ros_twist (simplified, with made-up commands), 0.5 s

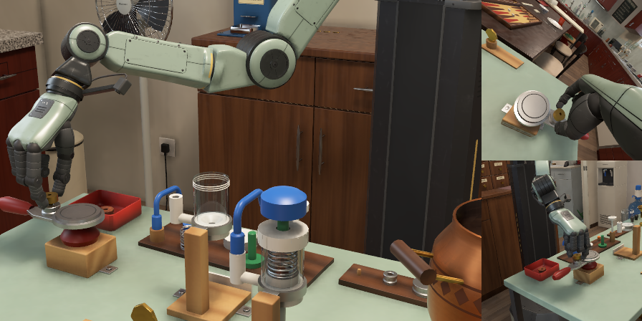R 733 -188 118, 0 0 -100, 97 22 1, 15, tips 12 33 149, 29 80 151, 8 53 85, -14 50 75. Camera 1268 853 563, -65 -69 -33, -73 69 0

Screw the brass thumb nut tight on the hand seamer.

twist: {linear: {x: 0.000, y: 0.000, z: 0.000}, angular: {x: 0.00, y: 0.00, z: 0.00}}
gripper: {position: 0.000}
thumb: {thumb_x: 0.014, thumb_y: 0.032, thumb_z: 0.000}
index: {index_x: -0.005, index_y: -0.035, index_z: -0.006}
middle: {middle_x: 0.000, middle_y: 0.000, middle_z: 0.000}
ring: {ring_x: 0.000, ring_y: 0.000, ring_z: 0.000}
